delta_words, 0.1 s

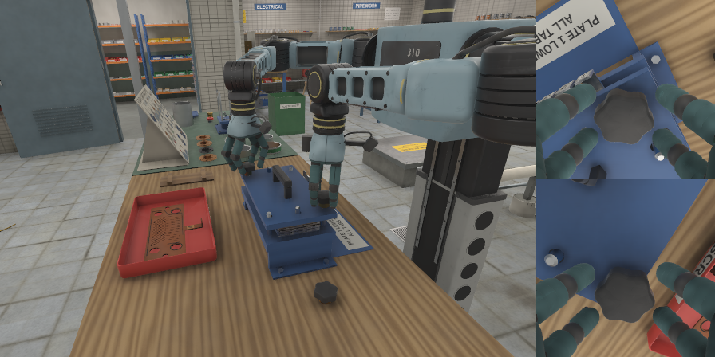R -64 296 748, 0 100 0, -73 0 -68, 42, tips 18 -29 131, 19 29 131, -19 29 131, -19 -28 131. L 108 296 570, -1 100 0, -24 0 -97, 40, tips 19 28 131, 19 -28 131, -19 -29 131, -19 29 131. Base. Camera 1291, -1 41 91, 100 3 0

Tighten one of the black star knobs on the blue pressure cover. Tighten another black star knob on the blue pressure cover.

R right 0 ccw 21 close 23t500512500i500488500m500488500r500511500 L up 1 ccw 20 close 23t499488500i500512500m500512500r500488500
